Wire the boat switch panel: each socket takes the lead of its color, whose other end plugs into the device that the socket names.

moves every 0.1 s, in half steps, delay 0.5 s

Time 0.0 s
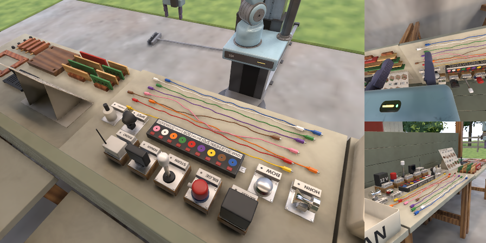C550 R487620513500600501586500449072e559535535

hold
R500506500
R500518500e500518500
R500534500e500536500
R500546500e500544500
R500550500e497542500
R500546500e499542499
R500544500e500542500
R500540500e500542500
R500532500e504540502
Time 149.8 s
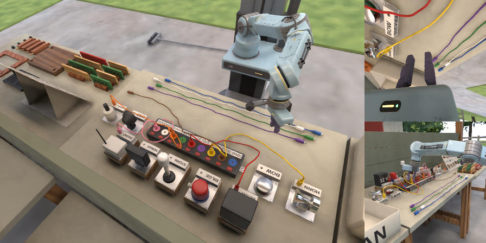C550 R575662370504598481491519598022e605613453

R570536510506538468500
R552550507505524479500
R532560503503510492500
R515552502
R505536503
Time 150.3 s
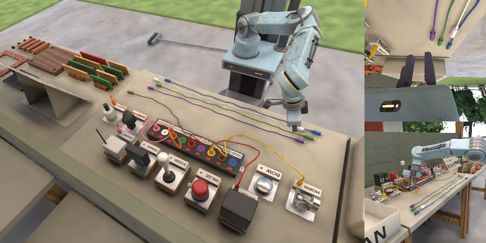C550 R599668373531593481539506592022e614609458

R503518500
hold
hold
hold
R501520499497498500500
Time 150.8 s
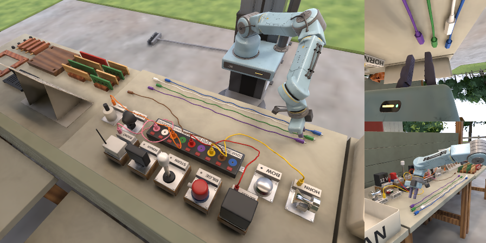C550 R607680375537590479550499587022e619613458

R504538499
R504546499
R503538500
R500528500e506520495
R500522500e506520495
hold
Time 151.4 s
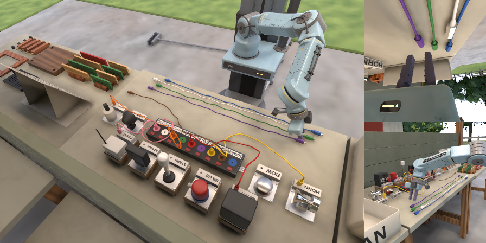C550 R608683375538590478549500587022e620614457

R500506500500500500477
hold
hold
hold
hold
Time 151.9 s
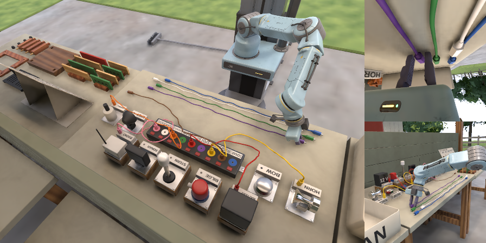C550 R608692375538590478549501587022e621620456

hold
hold
hold
R500482500500498500500
R499456501498496504500
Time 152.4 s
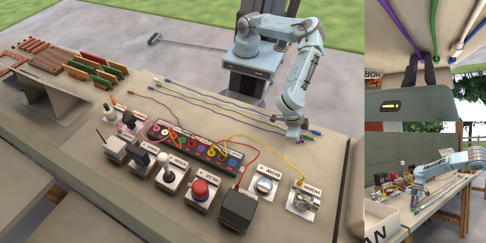C550 R608692375538590478549501587015e621620456

R494424500493486517500
R487410501490476531500
R463408501486470539500
R438420502485468540500
R414442499486466539500e498492504
R399460501488468540500
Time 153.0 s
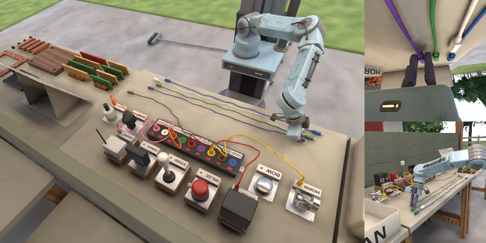C550 R608688375537590478548502588015e621618457

R391472501486468542500
R389474502485468540500
R390476499485468540500
R390474499485468540500
R391474498486468539500e485516486
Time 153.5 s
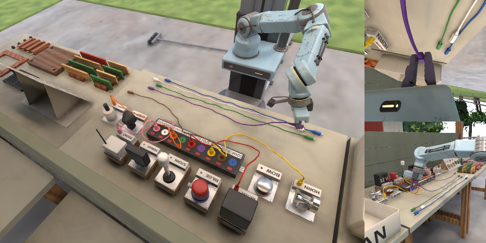C550 R593666374510596473514525596015e623610461

R390476496486468539500e481520485
R388480495485468540500e474520483
R390482494485468540500e467520481
R390486491486468542500e462524478
R390488488485468540500e453524477
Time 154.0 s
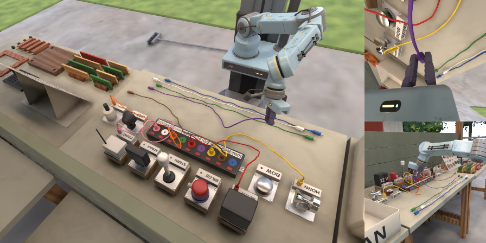C550 R566659374488591461477535591015e621611459

R390490485485468540500
R394492480485468540500
R395498473486466542500
R401512470486466542500
R427542472485468540500e442570477
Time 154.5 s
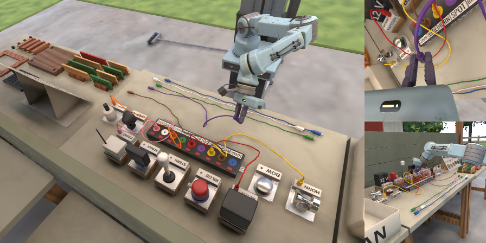C550 R537653372471578444439531573015e612617454

R453570477485470537500e462590478
R478582485492480524500
R492572494
R501552499
R503538500
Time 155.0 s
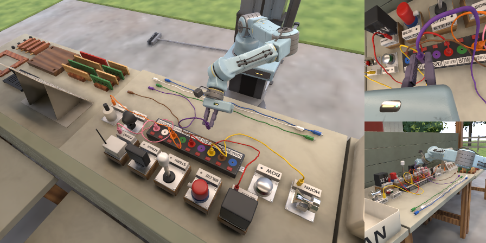C550 R506654365467555423411509544015e591629446

R501520499
hold
hold
hold
hold
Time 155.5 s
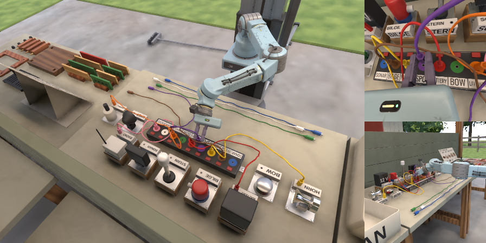C550 R502671363470546417406498533015e588643444

R510510499
R517522498
R514522498
R503514500
R500512500
R500514500
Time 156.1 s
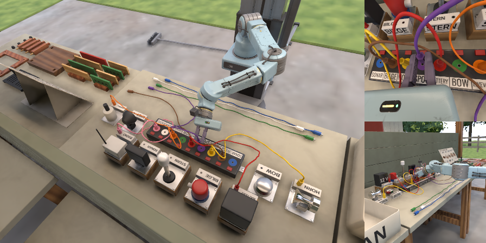C550 R502673363470546417406498533015e588643444

R500516500
R500518500
R500518500501500501500
hold
hold
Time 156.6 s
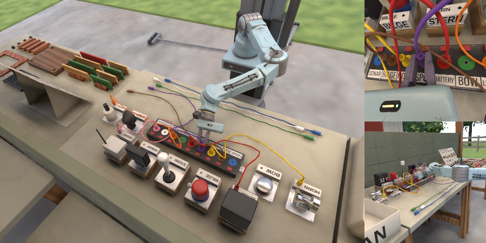C550 R504677362470546417406498533015e590646444

R501518499
R501524499
R501528499
R501530499
hold
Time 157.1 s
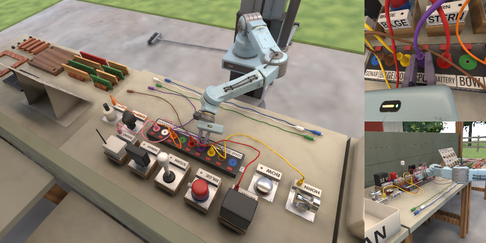C550 R504679363469545416406498534015e591648444

hold
R501512499
R501500499
R501498499
R501496501
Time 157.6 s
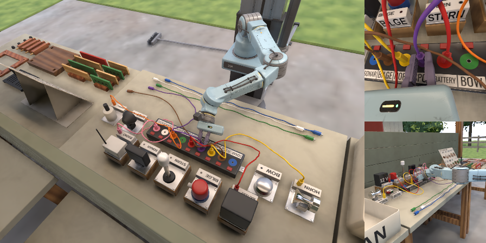C550 R504680363469544416406498534015e591649444

hold
hold
R501496501500500500510
R501496501500500500508
hold
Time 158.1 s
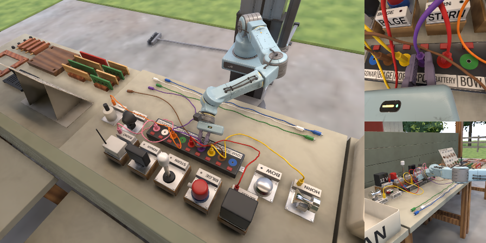C550 R504680362469546417406498534015e591648444

hold
R500500500
R500502503
R502500514
R508496530e520494501
R513480536509500495500e521476503
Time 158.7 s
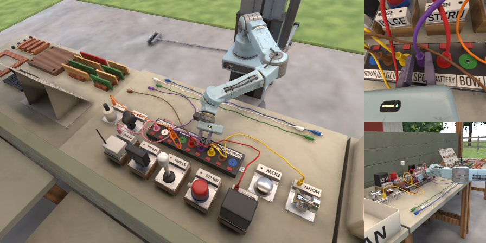C550 R504679363469546417406498534023e591647444

R515464535526500490500e507442505
R514452533538500485500e495418510
R512450535546500483500e481416512
R508450533550496485500e465426512
R502450533552490489500e452438513
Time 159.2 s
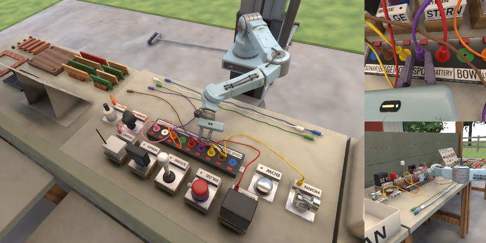C550 R506678368470548418406498533023e594645444

R486454545548482497500
R462454566542470505500
R441462587536462511500
R428480596535460512500
R425496599536458513500
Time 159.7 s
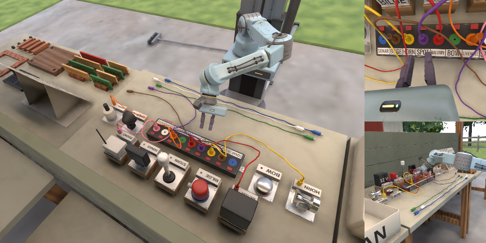C550 R508665377480581445405496529023e588625447

R422502599533458513500e443506505
R422504602533458513500
R420506603535460515500
R419510601536460513500
R420516600535458512500
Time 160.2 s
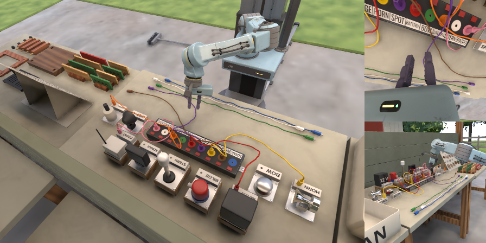C550 R495657397485594469401483498023e576617450

R421520597533460513500e450542501
R422520599535460515500e455550500
R421522597535460515500e453554502
R421520597533460513500e453556504
R424528595533460513500
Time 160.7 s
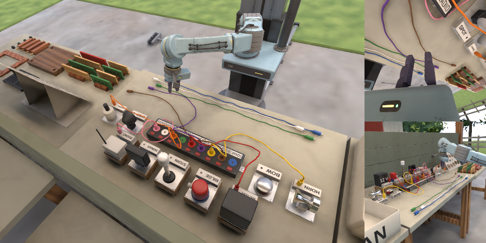C550 R471659427480598495415481451023e558621452

R425540591535458515500
R439552573529466512500
R462564545517482507500
R482560519
R494546505
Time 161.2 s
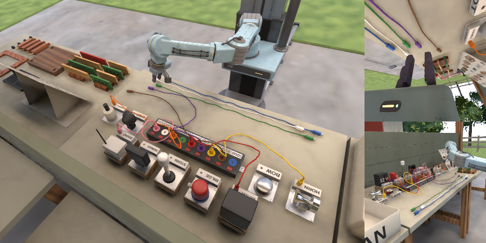C550 R450664453467593516442493419023e545636453

R497530503
hold
hold
hold
hold
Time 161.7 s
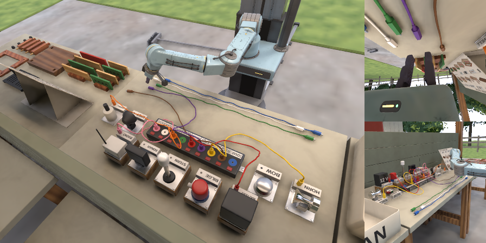C550 R440678464459589522456502410023e540649454

R503520500
R506540500e506534498
R506548500501500499500e504542499
R504544502e507532499
R503534500e504518499
R501522499e500514500
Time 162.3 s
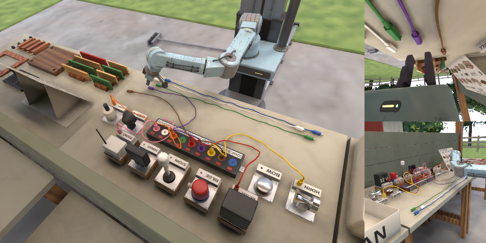C550 R440680464459589522456502410023e540651454

R500512500
hold
hold
R500506500499498499477
hold
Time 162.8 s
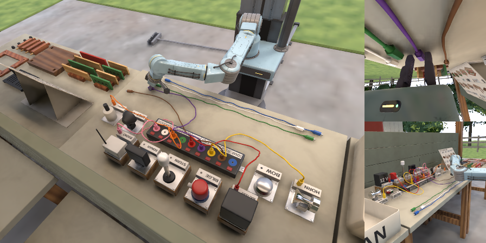C550 R441691464459589522456503410023e542660453

R500506500501500499500
hold
hold
hold
hold
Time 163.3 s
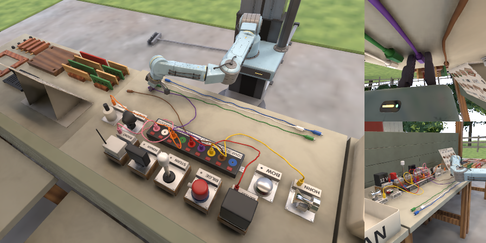C550 R441692464459589522457502410016e542660453

hold
R500484500499500499500
R499462499495504497500
R500442497482514495500
R502440493468524491500
R502436490459530491500
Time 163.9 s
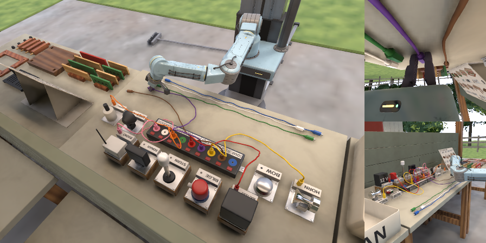C550 R441692464459588522457503410015e542660454

R499438487459532491500
R496440477460532488500
R491444468460532488500
R487452458461530489500
R483458448459530491500
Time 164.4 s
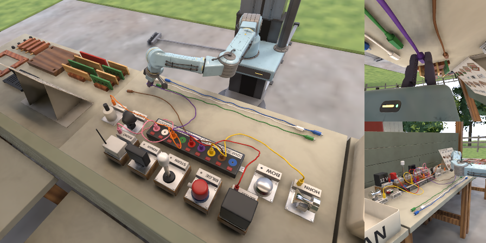C550 R442681463464592514448493415015e539647455

R481466445458530489500e476466527
R479468444458532489500
R478472442459532491500
R477470441459532491500
R475472442458530489500
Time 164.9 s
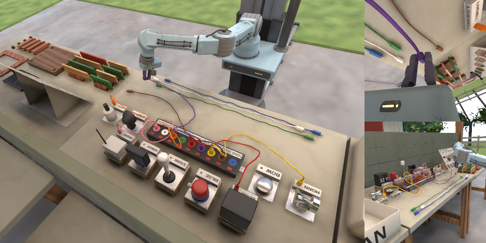C550 R440666456474596488424472442015e533626462

R472472442458530489500
R474474443459530491500
R474478443459532491500
R472488445459532491500
R470502449459532491500
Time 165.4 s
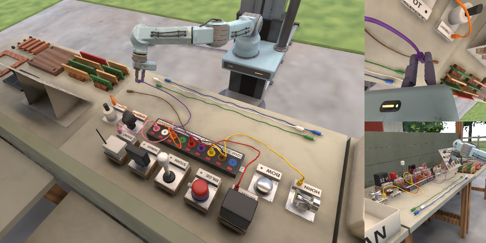C550 R434658441475588460409465479015e528618468

R477528459458532489500
R485548474459530491500e516534475
R491560487462530491500e522536470
R493566495465528491500
R497566500478518496500
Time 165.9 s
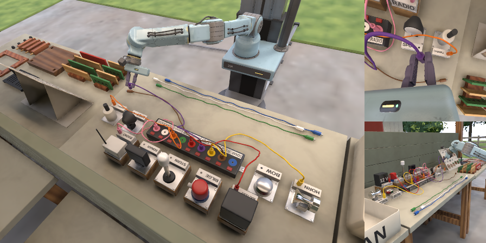C550 R427652424467569436406476523015e523619471

R499566501
R501552499
R500538500
R500516500
R500506500
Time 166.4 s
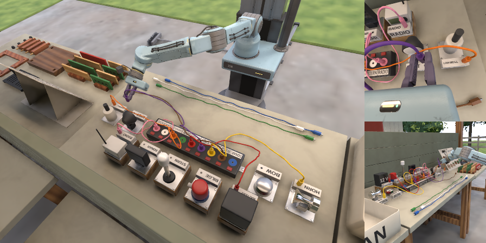C550 R423665418454549426415498552015e527628465

hold
hold
hold
hold
hold
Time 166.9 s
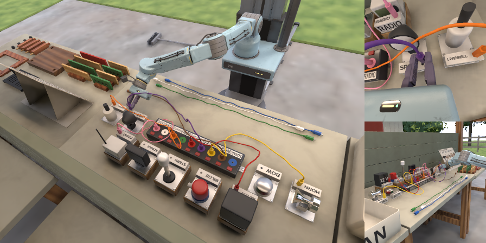C550 R423675418453547426415498553015e526632464

hold
hold
R507508499
R513518497
R512518495
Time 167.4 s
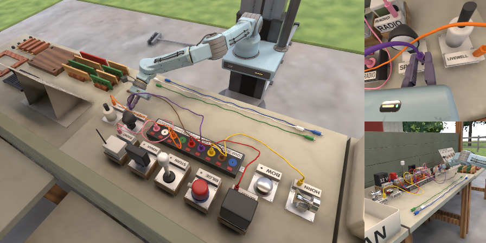C550 R423675418453548426415498553015e526632464

R504514499
R501512501
R500514500
R500514500
R500518500
R500518500
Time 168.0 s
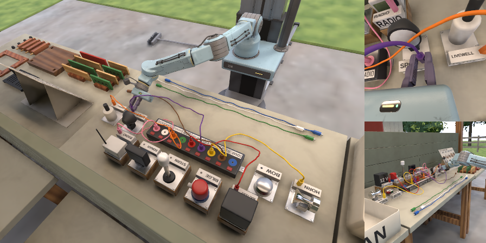C550 R425678418453547426415498553015e528633463

hold
hold
R500520500
R500524500
R500528500
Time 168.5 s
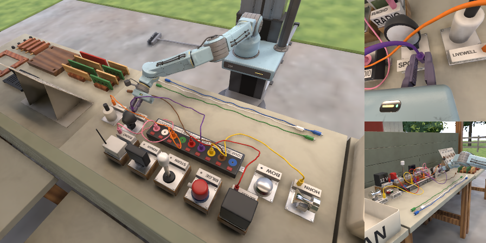C550 R425680418452546425415498553015e528635463

R500532500
R500532500
hold
hold
hold
R500510500
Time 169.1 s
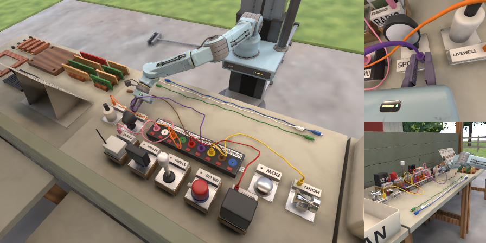C550 R425681418452545425415498553015e528635463

R500500500
R501496501
hold
hold
R501496501501500499510
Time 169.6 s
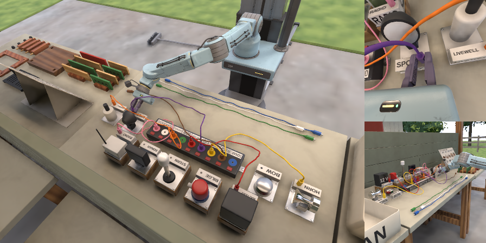C550 R425682418452545425415498553015e527636463

R501496501501500499508
hold
R500500500500500500500
R499500501
R498502504
R505500514
